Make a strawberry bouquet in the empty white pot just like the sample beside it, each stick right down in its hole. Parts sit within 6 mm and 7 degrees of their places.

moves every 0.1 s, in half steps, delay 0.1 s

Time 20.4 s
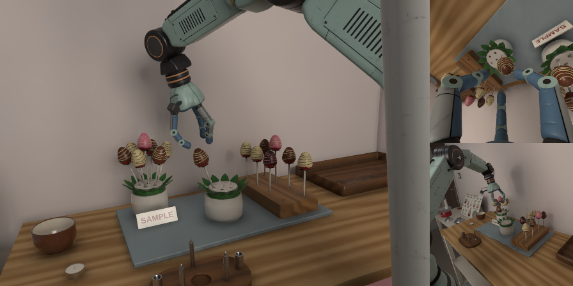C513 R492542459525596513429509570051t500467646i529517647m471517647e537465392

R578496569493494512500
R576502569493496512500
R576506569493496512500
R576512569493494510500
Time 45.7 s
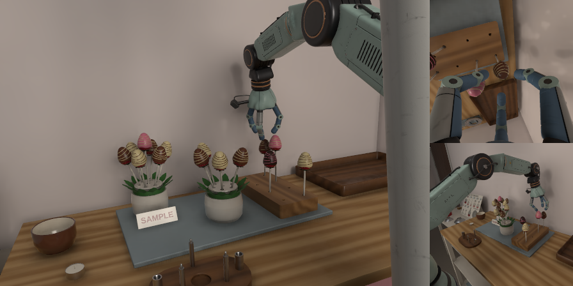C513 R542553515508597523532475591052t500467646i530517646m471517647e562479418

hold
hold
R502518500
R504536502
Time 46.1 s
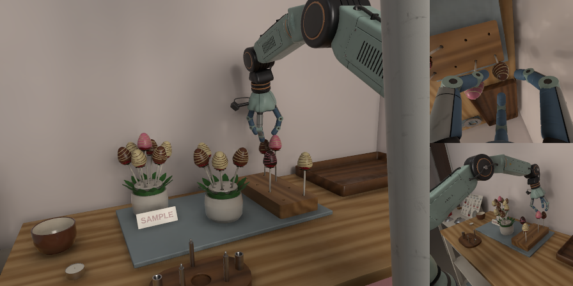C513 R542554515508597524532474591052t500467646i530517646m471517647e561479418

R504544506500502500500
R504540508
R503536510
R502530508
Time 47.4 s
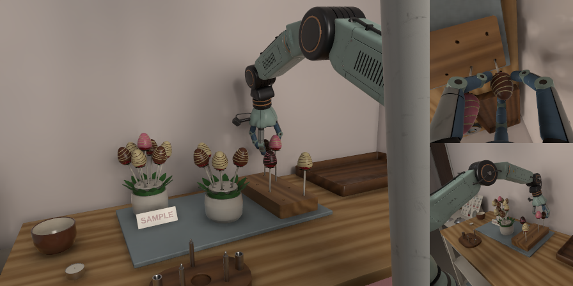C513 R543567518509597524533474591039t500473646i524514647m476514647e561485421

Rt500506499i493496498m507496498
R500496500
R500480500
R500460500
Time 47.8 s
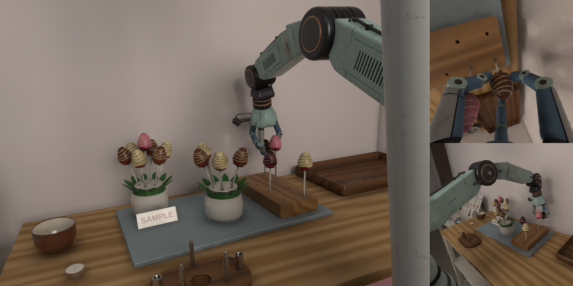C513 R543567518509597524533474591036t500474646i523513646m478513646e561485421

R498436496498496500500
R492420492496492502500
R473426474490488503500
R455446455486486503500
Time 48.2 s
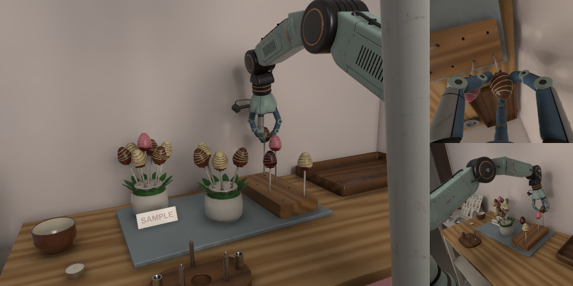C513 R543554517507597523530476592036t500474646i523513646m478513646e562481419

R439462442486484503500
R438476436486484503500
R436478434486486503500
R436478434488486503500
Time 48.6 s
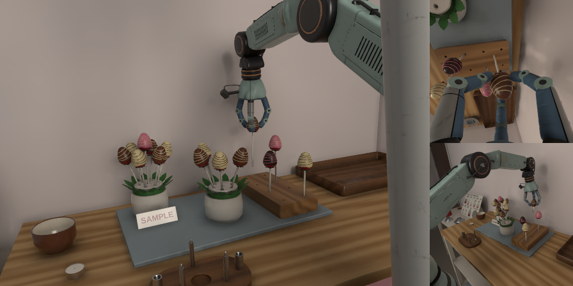C513 R530545505503599514520486597036t500474646i523513646m478513646e558476415

R434478434488484505500
R436480436486484505500
R441494441486486503500
R451510445486486503500
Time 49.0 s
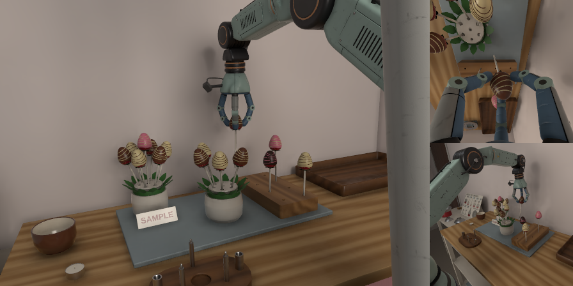C513 R516540490498600504509496600036t500474646i523513646m478513646e554472409

R470522460488488503500
R487526479492492504500
R496520492496496502500
hold
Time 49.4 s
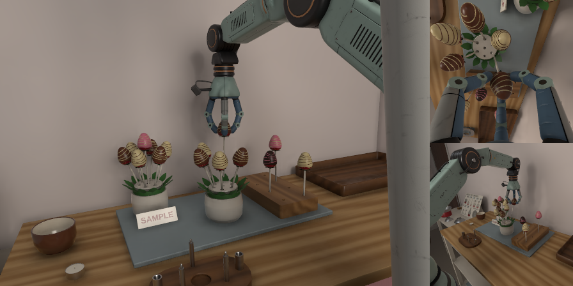C513 R508544481496600496500504600036t500474646i523513646m478513646e551471408

hold
hold
R500506500494500500500
R498514500490498497500
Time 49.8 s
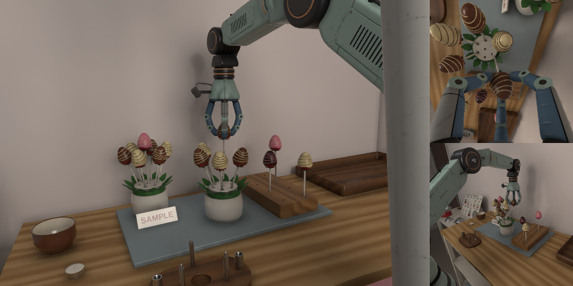C513 R508545481496600495499505600036t500474646i523513646m478513646e551471408

R498520498
R498520496
R500522492
R501526490
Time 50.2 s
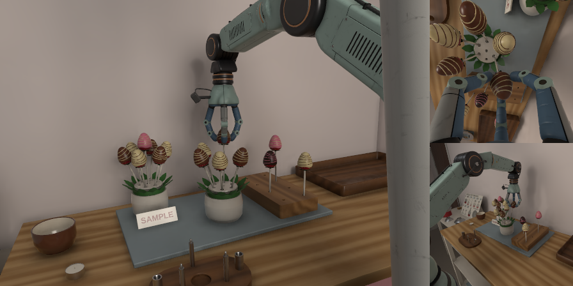C513 R508549480497600491499509600036t500474646i523513646m478513646e550475410

R499528490
R498528492
R498522492
R498516494
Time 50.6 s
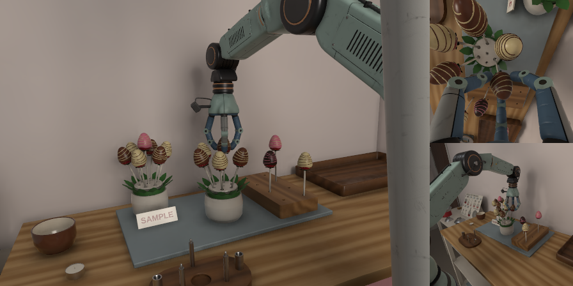C513 R508555478497600491499509600036t500474646i523513646m478513646e550474409

R500508496
hold
hold
hold
hold
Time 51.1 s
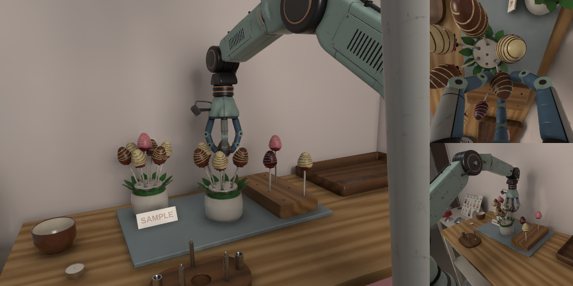C513 R508557478497600491499509600036t500474646i523513646m478513646e550474409

hold
Rm506498498
Rt500502499i497499499m503499499
Rt500499500i501500500m499500500
R500498500t500497500i502501500m498501500
R500494502t500496500i504502500m496502500
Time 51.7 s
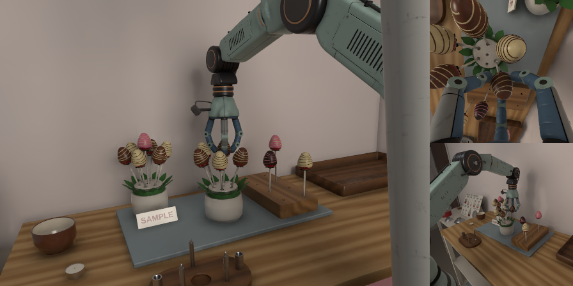C513 R508556478497600491499509600038t500473646i524514646m477513646e550474409

R500478502t500494500i506503500m494503500
R504460502i504502500
R518442503502498500500i502502500
R534438502502496500500
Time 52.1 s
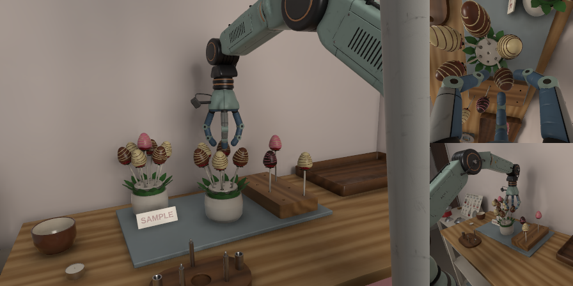C513 R508550478497600492498508600050t500467646i529516646m472516646e550473408

R560462493502494498500
R581494489504494498500
R593510485504494498500
R595514483502494498500
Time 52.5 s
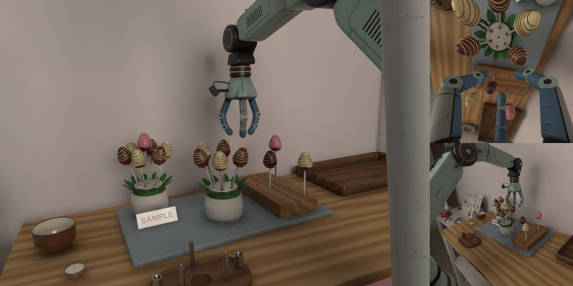C513 R523544477498600494494506600051t500467646i529517646m471517646e557464404

R593514485502496498500
R593514485504496498500
R591514485504494498500
R593512485502494498500
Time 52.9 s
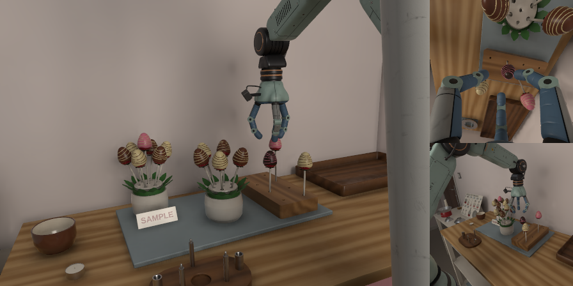C513 R543547473499600497490503599051t500467646i529517646m471517646e567455398

R589512487502494498500
R579514489504496498500
R555520491502496498500
R530524494
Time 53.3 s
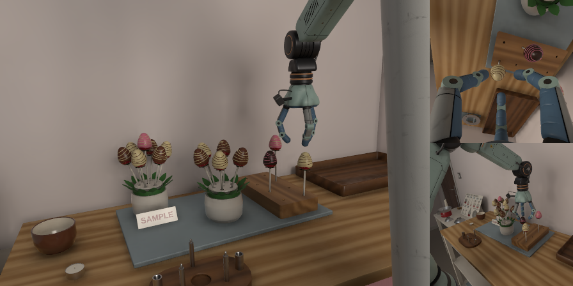C513 R562550470499600499487500599051t500467646i529517646m471517646e574450393

R510518499
R502506500
R500500500502500500500
hold
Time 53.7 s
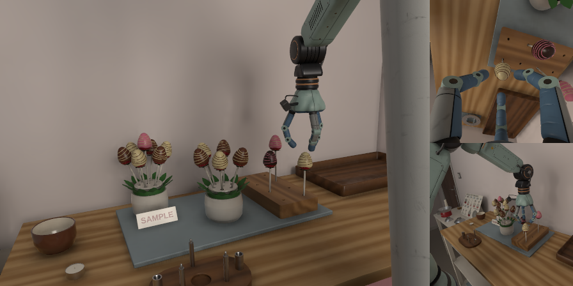C513 R564553469500600499486501599051t500467646i529517646m471517646e575450394

hold
R500518502
R500538504
R500546502
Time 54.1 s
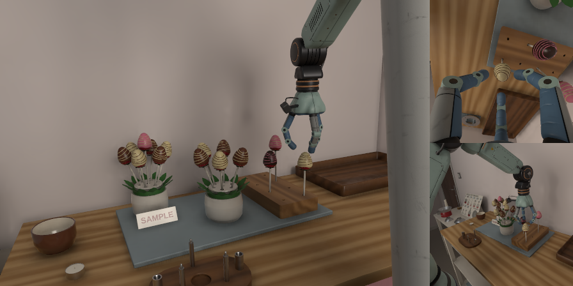C513 R564556470500600500486500599051t500467646i529517646m471517646e575451394

R500544502500500498500
R500540500
R500534500
R500520500
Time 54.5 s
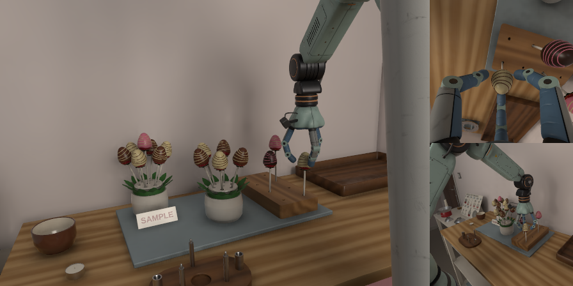C513 R564565470501600500486500599051t500467646i529517646m471517646e574454398

hold
hold
Rt500506500i496497500m505497500
Rt500502500i499499500m501499500
Rt500504499i495497499m506497499
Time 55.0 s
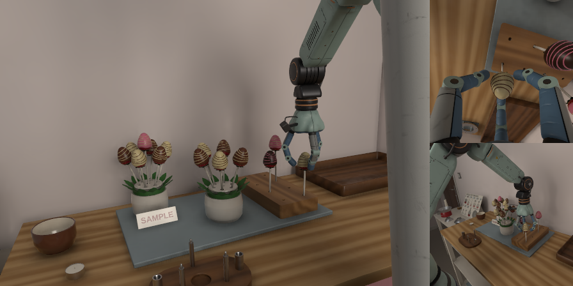C513 R564567470501600500486500599046t500470646i527516646m473515646e574455399

Rt500505500i497498500m504498500
Rt500504500
Rt500504501i497498501m503498501
Rt500501500i499499500m501499500
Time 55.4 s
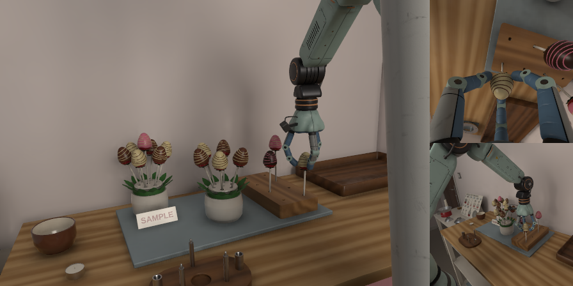C513 R564567470501600500486500599039t500473647i525514646m476514647e574455399

Rt500504498i495497498m505497498
R500498500m506497497
R500478500t500506498i493496498m507496497
R500452500500498502500i494496498m506496498
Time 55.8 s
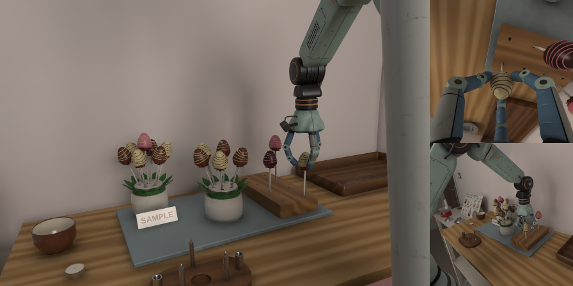C513 R564566470501600500486500599037t500474646i524514646m478513646e574455399

R496430500500492504500
R488420499500484508500
R464430500497476512500
R438446502497470516500
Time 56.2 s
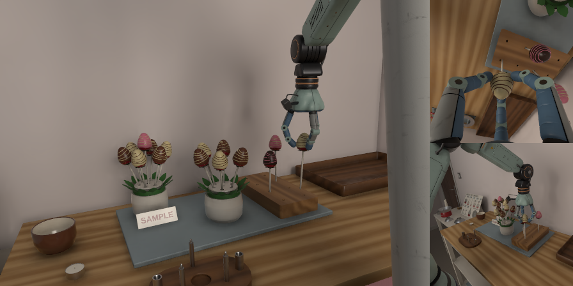C513 R562551470496600500477499597037t500474646i524514646m478513646e576450393

R418464503497468516500
R410472503499468516500
R406472501499468518500
R406474501499468518500
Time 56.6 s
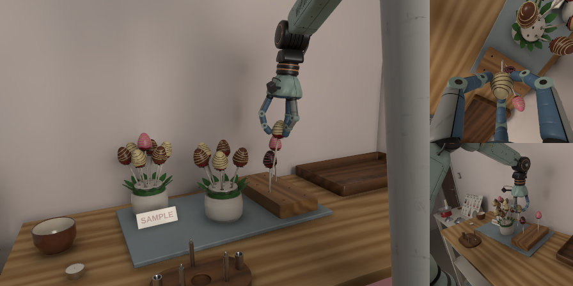C513 R543543471485599496454496589037t500474646i524514646m478513646e573451393

R416486501499468518500
R426502500497470516500
R448518499499476514500
R470530496499482512500
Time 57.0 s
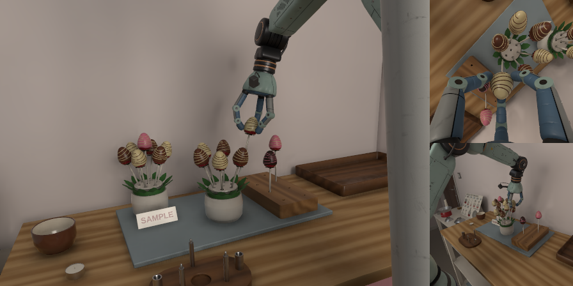C513 R525541471475596490436491576037t500474646i524514646m478513646e567455397

R488522497500490506500
hold
hold
hold
R498506500500500498500
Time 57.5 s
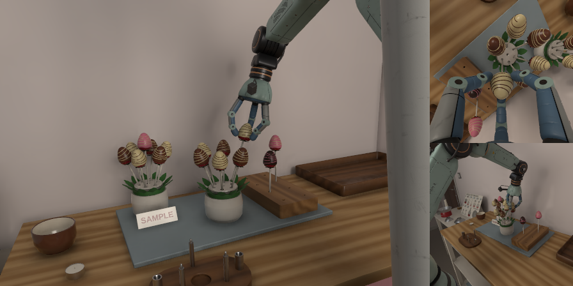C513 R523544470472595488431488572037t500474646i524514646m478513646e566457399

R496514500502500496500
R494518500
R494520498
R492524498
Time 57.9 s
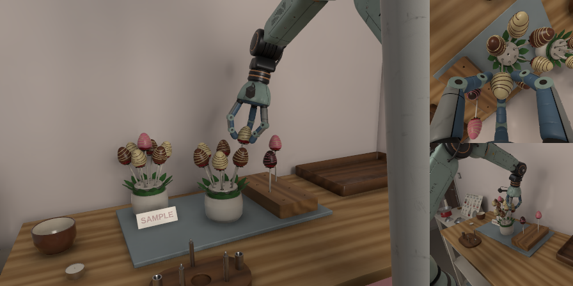C513 R522547470473596489431489572037t500474646i524514646m478513646e565457400

R490528497
R490528495
R492528496
R492524498
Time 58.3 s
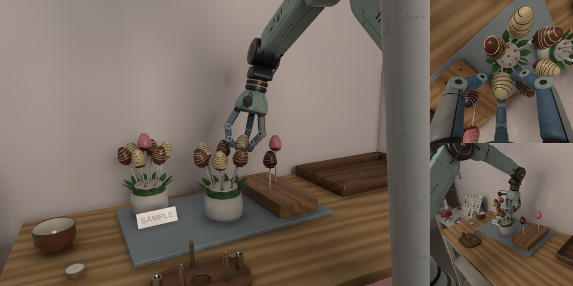C513 R520553469473596489431489572037t500474646i524514646m478513646e564459401

R494520498
R496510498
hold
hold
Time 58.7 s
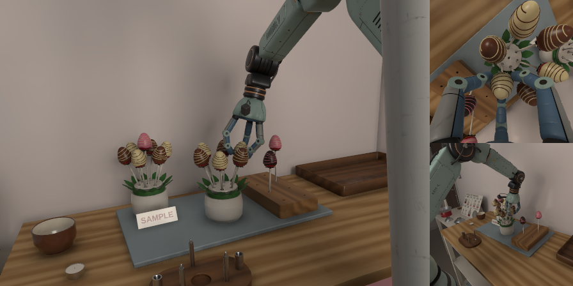C513 R519557469473596489431489572037t500474646i524514646m478513646e563460402

hold
Rt500503499i497498499m503498499
R500498500t500501500i499500500m501500500
Rt500498500i502501500m498501500
R502494500t500496500i504502500m496502500
R508476502t500493500i506503500m494503500
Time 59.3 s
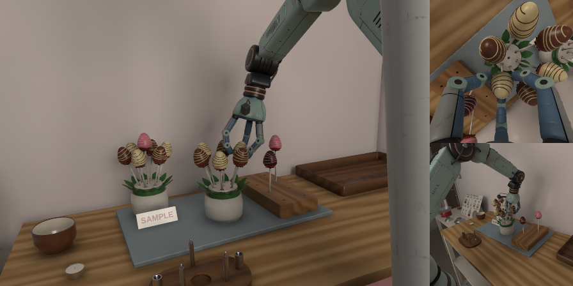C513 R519556469473596489431489572040t500472647i525515647m476514647e563460402

R516454509500500498500i504502500m495503500
R529440524502506492500
R542440538505510486500
R555460559505512482500
